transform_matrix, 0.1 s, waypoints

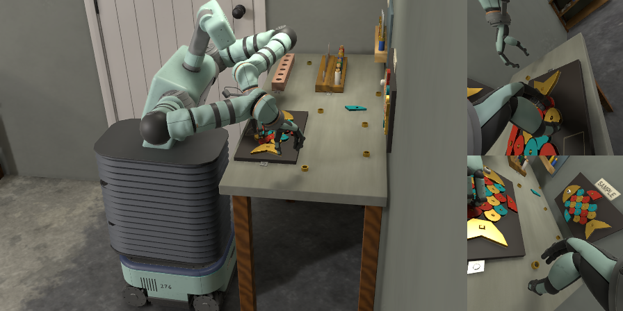R 526 -328 83, 0 0 -100, 76 65 0, 44, tips 12 11 105, 18 68 105, 3 68 105. L 400 -150 37, 0 0 -100, -64 77 0, 33, tips 12 -16 105, 18 -61 105, 3 -62 105. Base. Camera 739 -1759 897, -22 84 -50, 97 22 -6
right matrix: -0.646 0.763 -0.001 0.526 0.763 0.646 -0.001 -0.328 0.000 -0.001 -1.000 0.083; gripper: 0.044; thumb: 0.012 0.011 0.105; index: 0.018 0.068 0.105; middle: 0.003 0.068 0.105
left matrix: -0.772 -0.636 0.003 0.400 -0.636 0.772 0.003 -0.150 -0.004 0.000 -1.000 0.037; gripper: 0.033; thumb: 0.012 -0.016 0.105; index: 0.018 -0.061 0.105; middle: 0.003 -0.062 0.105
base: 0.000 0.000 0.000

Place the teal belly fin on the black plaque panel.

right matrix: -0.646 0.763 -0.001 0.526 0.763 0.646 -0.001 -0.328 0.000 -0.002 -1.000 0.083; gripper: 0.045; thumb: 0.013 0.011 0.105
left matrix: -0.772 -0.636 0.003 0.400 -0.636 0.772 0.003 -0.149 -0.004 0.000 -1.000 0.037; gripper: 0.037; thumb: 0.012 -0.014 0.105; index: 0.018 -0.063 0.105; middle: 0.003 -0.064 0.105
base: 0.001 -0.001 0.001
